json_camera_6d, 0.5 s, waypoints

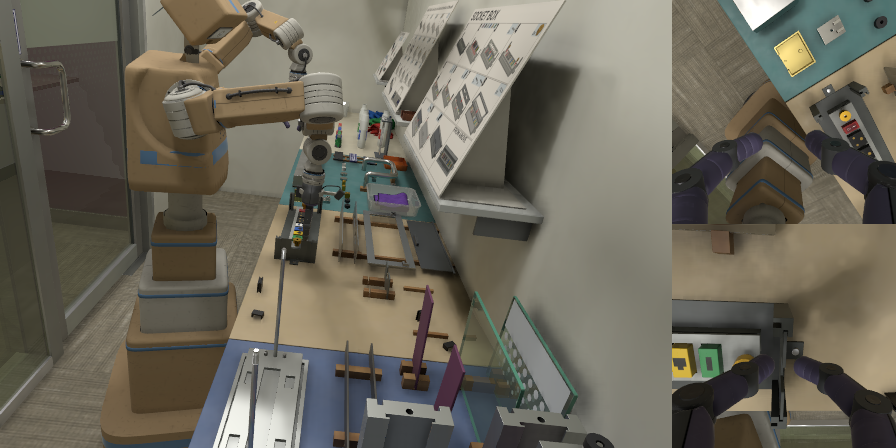R -83 26 1256, -15 92 36, -1 36 -93, 14, tips 0 -15 146, 0 15 146. L -147 -341 1583, -13 91 40, 85 31 -43, 32, tips 0 24 146, 0 -24 147. Base. Camera 627, 12 -91 -40
{"right": {"position": [-0.083, 0.026, 1.256], "rotation": [0.989, 0.140, 0.042, -0.011, 0.358, -0.934], "gripper": 0.014, "thumb": [0.000, -0.015, 0.146], "index": [0.000, 0.015, 0.146]}, "left": {"position": [-0.147, -0.341, 1.583], "rotation": [0.518, -0.283, 0.807, 0.845, 0.312, -0.434], "gripper": 0.032, "thumb": [0.000, 0.024, 0.146], "index": [0.000, -0.024, 0.147]}, "base": [0.000, 0.000, 0.000]}

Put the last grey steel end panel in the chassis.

{"right": {"position": [-0.076, 0.015, 1.248], "rotation": [0.989, 0.150, 0.007, -0.046, 0.349, -0.936], "gripper": 0.017, "thumb": [0.000, -0.017, 0.146], "index": [0.000, 0.015, 0.146]}, "left": {"position": [-0.147, -0.341, 1.582], "rotation": [0.518, -0.284, 0.807, 0.845, 0.312, -0.433], "gripper": 0.032, "thumb": [0.000, 0.025, 0.146], "index": [0.000, -0.024, 0.147]}, "base": [0.000, 0.000, 0.000]}
